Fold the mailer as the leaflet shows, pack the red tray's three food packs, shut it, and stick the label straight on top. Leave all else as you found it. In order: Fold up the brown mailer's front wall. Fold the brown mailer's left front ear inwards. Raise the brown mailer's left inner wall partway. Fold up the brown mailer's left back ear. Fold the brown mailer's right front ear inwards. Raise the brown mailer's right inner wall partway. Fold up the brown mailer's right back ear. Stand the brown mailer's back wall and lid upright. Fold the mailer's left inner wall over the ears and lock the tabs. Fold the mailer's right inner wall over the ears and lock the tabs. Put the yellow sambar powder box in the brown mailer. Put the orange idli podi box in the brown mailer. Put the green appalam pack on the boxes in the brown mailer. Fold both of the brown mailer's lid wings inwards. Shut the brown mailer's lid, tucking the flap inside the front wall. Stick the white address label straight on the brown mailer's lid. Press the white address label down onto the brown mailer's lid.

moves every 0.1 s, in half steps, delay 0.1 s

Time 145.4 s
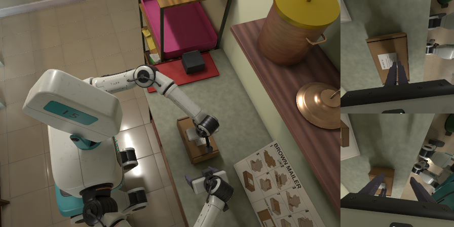C563 R539766315484589542406499467095e507709224 L538777361492597521406500467010e485698392

L500504500496500499500
L501516496476500496500
L501524493458500491500
L500532494465500496500
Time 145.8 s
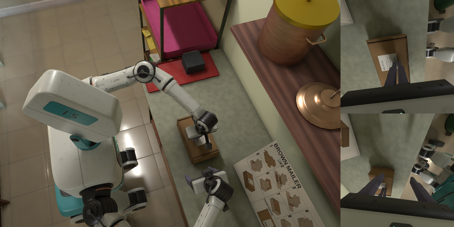C563 R539766315484589542406499467095e507709224 L539779360495599509406498467006e484698397

L497538497486500503500
L497538500500500506500
L497534500
L497504500
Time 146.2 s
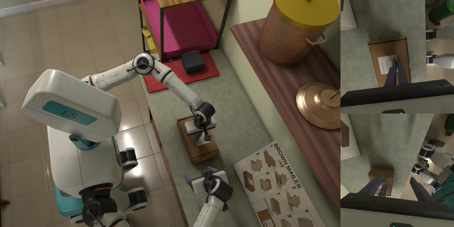C563 R538766315484589542406499467095e507709224 L539782360496600498406495467006e483700407

L499466499503500497540
L501446499503500494540
L503444500503500492540
L514466506503500494540
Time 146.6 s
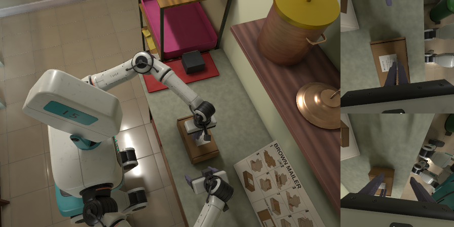C563 R539766315484589542406499467095e507709224 L539774359498600499406498467006e482697406

L527490510501500499540
L521502507500500500533
L508502503
hold
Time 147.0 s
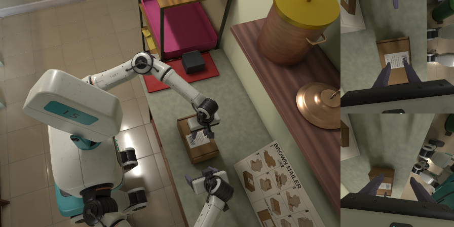C563 R539766315484589542406499467095e507709224 L543772361500600500406500467046e482696404

hold
L500500500
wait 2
L501526499499500504500
L501550499497500506500
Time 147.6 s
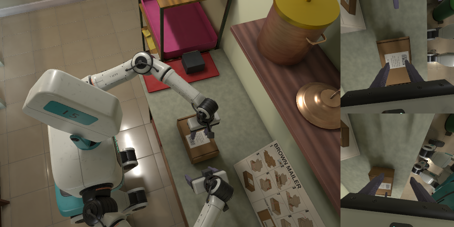C563 R539766315484589542406499467095e507709224 L543772361500600500406500467056e482696405

L500560500
L500554500
L500534500
L500522500501500499500
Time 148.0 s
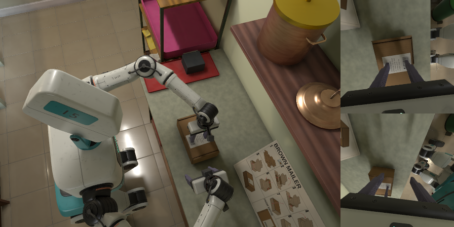C563 R539766315484589542406499467095e507709224 L543782361498600499406498467055e484702405

L499522501501500499500
L499522501501500496500
L499520501503500494500
L500520500503500494500
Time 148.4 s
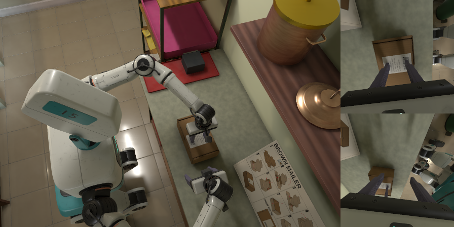C563 R538766315485589542406500467095e507709224 L543782361502600501406502467055e483700406

L499520501501500496500
hold
hold
L497482503
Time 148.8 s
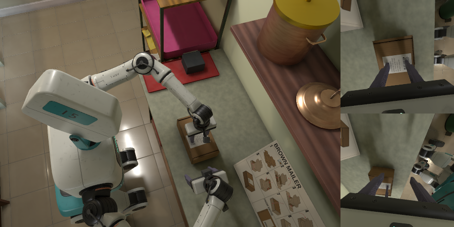C563 R538766315484589542406499467095e507709224 L543782361506600502406506467056e483699406

L493446507e482462504
L483420520
L469422537
L457438551
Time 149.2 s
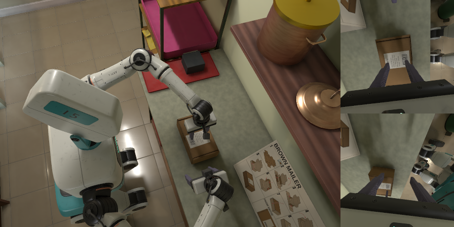C563 R539766315484589542406499467095e507709224 L541772363506600502406506467056e479692408

L449452559
L444458560
L444458560
L450462555
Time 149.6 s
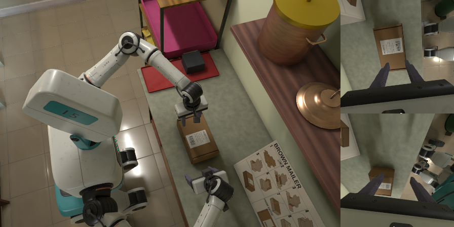C563 R539766315484589542406499467095e507709224 L530761375507600502406507467056e468684421

L457468548
L467478535
L477484525
L490492513
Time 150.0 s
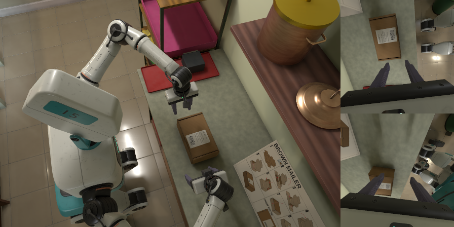C563 R539766315484589542406499467095e507709224 L521754385507600502406507467056e458681431

L497498503
hold
hold
hold
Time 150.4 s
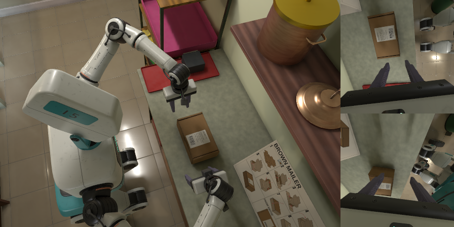C563 R539766315484589542406499467095e507709224 L520753387506600502406507467056e456681432

hold
hold
hold
hold
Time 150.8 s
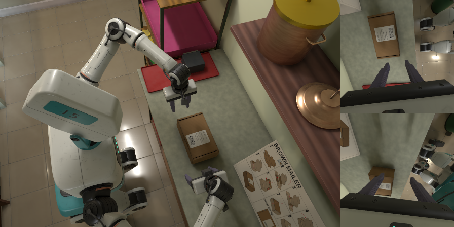C563 R539766315484589542406499467095e507709224 L520753387506600502406507467056e457681432

hold
hold
hold
hold
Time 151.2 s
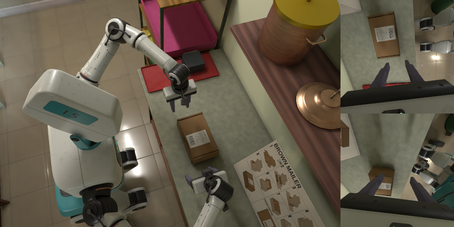C563 R539766315484589542406499467095e507709224 L520753387506600502406507467056e457681432

done
